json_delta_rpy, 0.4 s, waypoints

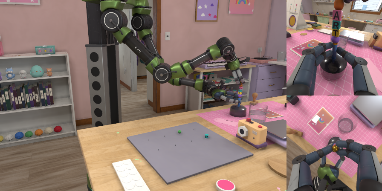R 752 -72 176, 44 -5 -90, -9 -100 1, 7, tips 0 -13 129, 12 12 130, -12 12 131. L 741 -72 81, 90 -42 -14, -43 -90 0, 7, tips 0 13 145, 12 -11 146, -12 -10 146. Base. Camera 635 -1369 467, -31 91 -28, 95 32 -2

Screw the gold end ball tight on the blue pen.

{"right": {"position": {"x": -0.6, "y": -4.4, "z": 0.0}, "rotation": {"roll": 0.3, "pitch": -0.6, "yaw": -49.2}, "grip": 0.00, "thumb": {"thumb_x": 0.0, "thumb_y": 2.5, "thumb_z": -1.3}, "index": {"index_x": 0.0, "index_y": -1.9, "index_z": -1.1}, "middle": {"middle_x": 0.0, "middle_y": -2.7, "middle_z": -1.3}}, "left": {"position": {"x": -0.3, "y": 0.2, "z": -0.3}, "grip": 0.00, "thumb": {"thumb_x": 0.0, "thumb_y": -9.2, "thumb_z": -3.2}, "index": {"index_x": 0.0, "index_y": 7.0, "index_z": -2.4}, "middle": {"middle_x": 0.0, "middle_y": 10.3, "middle_z": -3.9}}, "base": {"forward": 0.5, "left": 0.0, "turn_left": 0.0}}
